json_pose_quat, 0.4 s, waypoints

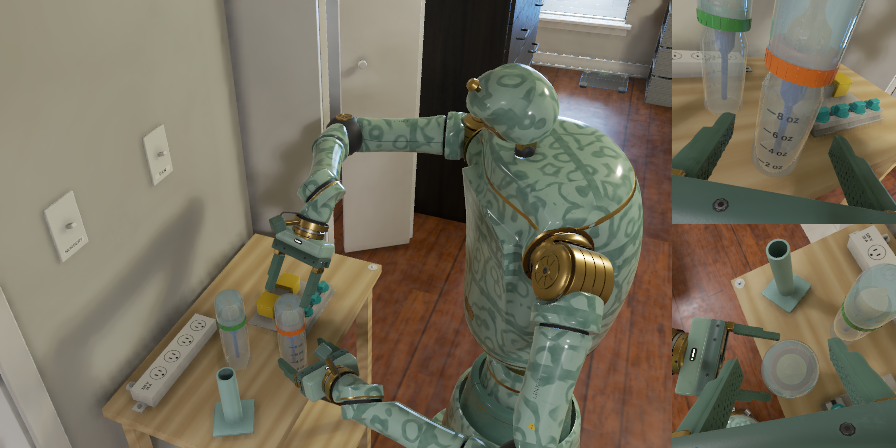R 544 45 216, 39 41 -83, 74 -68 2, 76. L 525 82 77, 46 -85 -26, -88 -48 -1, 84. Base. Camera 534 994 1066, -8 -80 -59, -99 11 -3
{"right": {"position": [0.544, 0.045, 0.216], "rotation": [0.111, -0.874, -0.386, -0.273], "gripper": 0.076}, "left": {"position": [0.525, 0.082, 0.077], "rotation": [0.310, 0.680, -0.407, 0.525], "gripper": 0.084}, "base": [0.000, 0.000, 0.000]}

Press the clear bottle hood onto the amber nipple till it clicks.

{"right": {"position": [0.510, 0.008, 0.244], "rotation": [0.113, -0.872, -0.390, -0.272]}, "left": {"position": [0.511, 0.106, 0.088], "rotation": [0.311, 0.682, -0.406, 0.522]}}
